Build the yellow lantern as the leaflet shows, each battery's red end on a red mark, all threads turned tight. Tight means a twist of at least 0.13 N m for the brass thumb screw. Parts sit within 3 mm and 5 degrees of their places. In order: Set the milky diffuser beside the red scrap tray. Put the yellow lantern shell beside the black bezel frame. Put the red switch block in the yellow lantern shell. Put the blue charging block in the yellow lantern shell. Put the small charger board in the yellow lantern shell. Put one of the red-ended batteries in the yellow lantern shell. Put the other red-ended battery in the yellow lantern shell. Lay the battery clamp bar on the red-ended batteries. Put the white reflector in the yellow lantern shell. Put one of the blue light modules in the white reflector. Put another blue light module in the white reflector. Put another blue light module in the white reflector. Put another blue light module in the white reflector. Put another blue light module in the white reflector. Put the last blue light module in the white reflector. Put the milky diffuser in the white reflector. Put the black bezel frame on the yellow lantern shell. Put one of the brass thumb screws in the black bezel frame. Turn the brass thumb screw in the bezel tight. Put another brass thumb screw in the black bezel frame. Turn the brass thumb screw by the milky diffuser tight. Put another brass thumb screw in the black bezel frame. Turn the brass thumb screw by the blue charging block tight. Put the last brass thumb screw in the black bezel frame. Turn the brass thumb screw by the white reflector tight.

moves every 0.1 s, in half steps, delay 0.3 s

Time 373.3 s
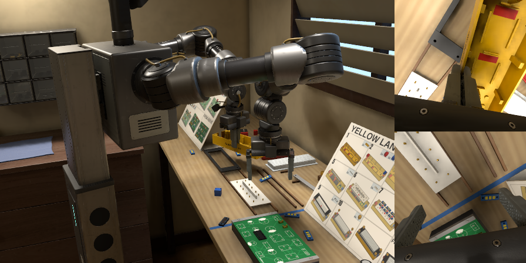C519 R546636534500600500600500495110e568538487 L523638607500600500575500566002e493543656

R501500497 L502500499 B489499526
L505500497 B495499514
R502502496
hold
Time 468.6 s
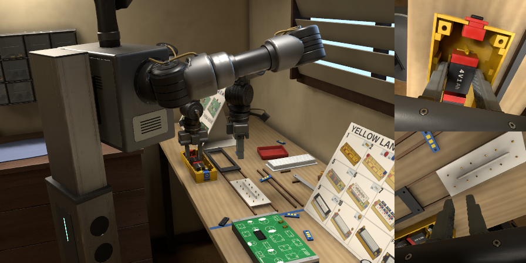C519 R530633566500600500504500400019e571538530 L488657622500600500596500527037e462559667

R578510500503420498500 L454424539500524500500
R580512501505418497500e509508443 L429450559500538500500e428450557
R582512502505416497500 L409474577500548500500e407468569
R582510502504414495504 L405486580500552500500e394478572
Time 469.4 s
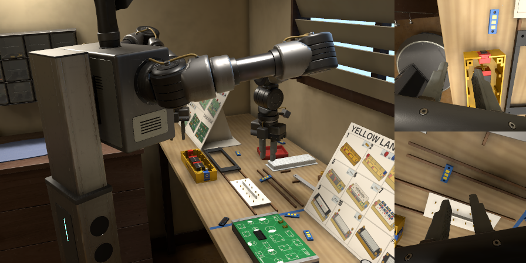C519 R556636566500600504584502446028e575541512 L467638639501600500599499487037e439542685

R579514502503418493500 L412494570500548500500
R576518501503420493500 L424496562500542500500
R569528501503428493500e501506502 L444496546500532500500
R560536500503438493500 L462496533501522502500
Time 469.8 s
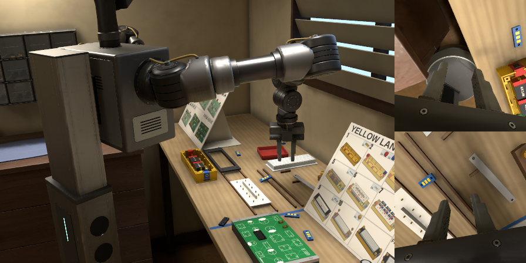C519 R572639566501600506600499496032e575542508 L450637653500600500590500456037e413542694

R540542499502458496500 L481498515
R521540498501478497503
R506526498 L498500501500500500500
R500510500
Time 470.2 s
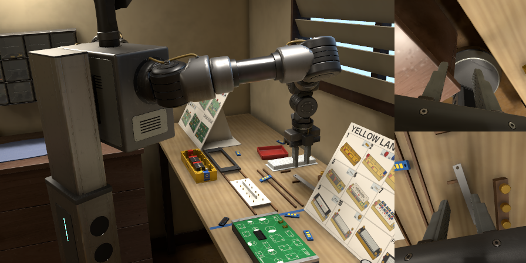C519 R583645566502600508593496536032e575544508 L442636660500600500581500442037e400542696

hold
hold
hold
hold
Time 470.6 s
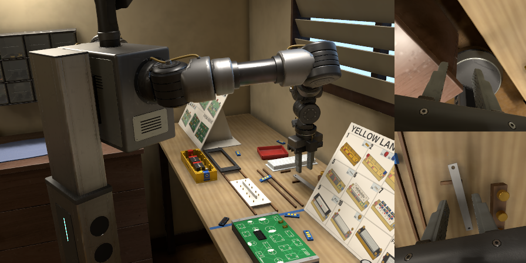C519 R584648566502600508592495539035e575546509 L441636661500600500581500442037e399542696

hold
R500500500
hold
hold
R500508500500500500494
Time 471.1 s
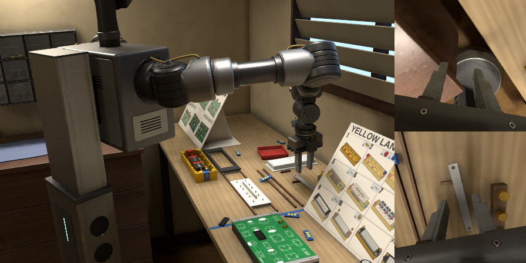C519 R584648566502600508592495539035e575546509 L441636661500600500581500442037e400542696

R500516500501500502489
R500526500
R500530500
R500536500
R500540500
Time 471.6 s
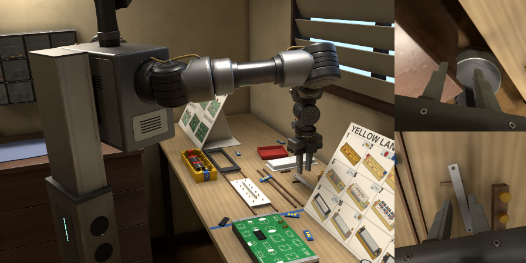C519 R584650566501600508592496539024e576547509 L441636661500600500581500442037e400542696

R501536502
R499526503502500499497
R499512503502500499497
hold
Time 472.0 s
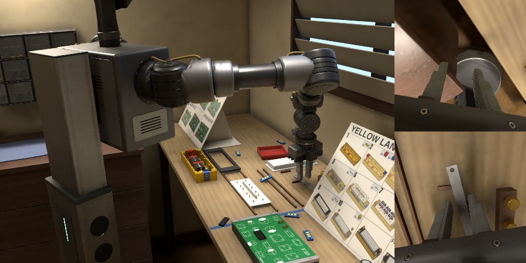C519 R584658566501600508592496539024e576553511 L441636661500600500581500442037e400542696

hold
R500500500
hold
hold
hold
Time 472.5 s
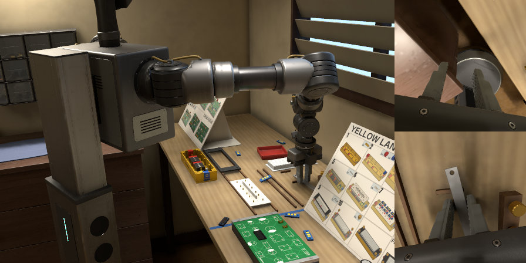C519 R584659567501600509592495539021e576554511 L441636660500600500581500442037e400542696

R500500500500500500479
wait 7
R500472500
R498442501
R490412507
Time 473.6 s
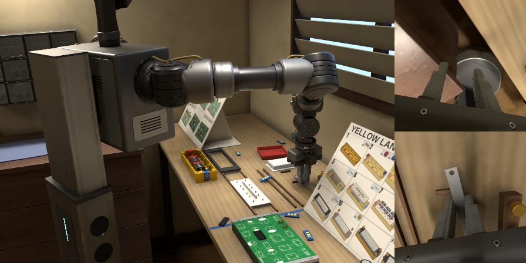C519 R584659567501600509592495539015e576554511 L441636660500600500581500442037e400542696

R473404514497500499500
R438422533497502499500e494446526
R404452554496504501500 L500500500
R378482566497504502500
